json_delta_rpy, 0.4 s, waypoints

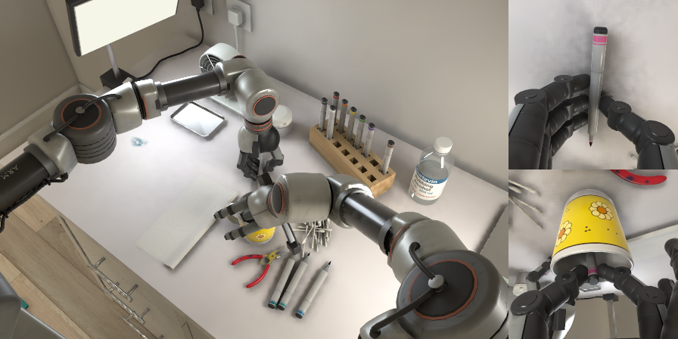R 545 -81 102, 26 51 -82, -89 46 0, 6, tips 0 -13 144, 23 78 145, 0 10 146, -23 78 145. L 693 3 18, 0 0 -100, 38 -92 0, 6, tips 0 14 145, 23 -11 147, 0 -10 147, -23 -10 147. Base. Camera 81 -385 910, 52 35 -78, 51 -86 -4

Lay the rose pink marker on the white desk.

{"right": {"rotation": {"roll": 0.0, "pitch": 0.0, "yaw": -0.5}, "grip": 0.10, "thumb": {"thumb_x": 0.0, "thumb_y": -4.3, "thumb_z": -0.7}, "index": {"index_x": 0.0, "index_y": -0.3, "index_z": 0.1}, "middle": {"middle_x": 0.0, "middle_y": 2.3, "middle_z": -0.5}, "ring": {"ring_x": 0.0, "ring_y": -0.3, "ring_z": 0.1}}, "left": {"position": {"x": 0.1, "y": -0.1, "z": -2.2}, "rotation": {"roll": -0.1, "pitch": 0.3, "yaw": 0.3}, "grip": 0.10, "thumb": {"thumb_x": 0.0, "thumb_y": 4.2, "thumb_z": 0.0}, "index": {"index_x": 0.0, "index_y": -3.3, "index_z": 0.1}, "middle": {"middle_x": 0.0, "middle_y": -4.0, "middle_z": 0.0}, "ring": {"ring_x": 0.0, "ring_y": -3.7, "ring_z": 0.1}}, "base": {"forward": 0.0, "left": 0.1, "turn_left": 0.0}}
